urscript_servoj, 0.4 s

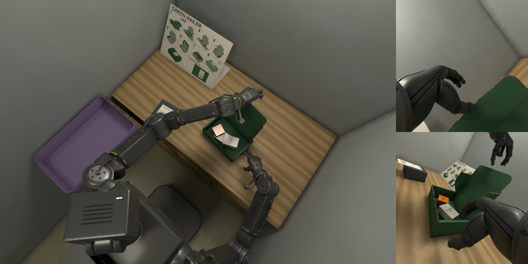R joints 22 28 -16 96 69 -65 -26, 542 -137 137, 4 38 -92, 69 66 30, 60, tips 12 3 105, 20 75 106, 5 76 105, -8 34 55, -18 33 51. L joints 66 8 -47 71 19 -58 33, 730 1 331, 45 -12 -88, -86 22 -47, 44, tips 12 -11 105, 20 -67 105, 5 -67 105, -9 -34 55, -18 -33 50. Torso joints 763. Base. Camera 228 -99 1223, 24 20 -95, 66 -75 1
servoj([0.3883, 0.4832, -0.2759, 1.6671, 1.2114, -1.1374, -0.4511]) # right
rq_move(65) # right
set_thumb([0.012, 0.003, 0.105]) # right
set_index([0.020, 0.075, 0.106]) # right
set_middle([0.005, 0.076, 0.105]) # right
set_ring([-0.008, 0.034, 0.055]) # right
set_little([-0.018, 0.033, 0.051]) # right
servoj([1.1585, 0.1431, -0.8240, 1.2429, 0.3301, -1.0123, 0.5737]) # left
rq_move(117) # left
set_thumb([0.012, -0.011, 0.105]) # left
set_index([0.020, -0.067, 0.105]) # left
set_middle([0.005, -0.067, 0.105]) # left
set_ring([-0.009, -0.034, 0.055]) # left
set_little([-0.018, -0.033, 0.050]) # left
set_torso([0.763])
set_base([0.000, 0.000, 0.0000])

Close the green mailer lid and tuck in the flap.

servoj([0.3802, 0.4685, -0.2869, 1.6428, 1.2038, -1.1155, -0.4738]) # right
set_index([0.021, 0.076, 0.106]) # right
set_ring([-0.008, 0.034, 0.054]) # right
servoj([1.1303, 0.1522, -0.8284, 1.2654, 0.3105, -1.0044, 0.5874]) # left
set_thumb([0.013, -0.011, 0.105]) # left
set_middle([0.005, -0.068, 0.105]) # left
set_little([-0.018, -0.033, 0.049]) # left
set_base([0.000, 0.000, 0.0002])
